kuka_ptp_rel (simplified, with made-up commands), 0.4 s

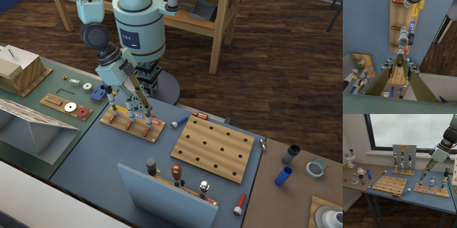R joints -21 37 120 61 28 -125, 629 379 165, -2 43 -90, -100 0 2, 24. Torso joints 162. Base. Camera 1170 773 977, -54 -27 -80, -42 91 -2

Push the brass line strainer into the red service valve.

PTP_REL {A1 -0.68, A2 1.49, A3 0.01, A4 2.06, A5 -1.64, A6 -1.78}
GRIP(0.4)
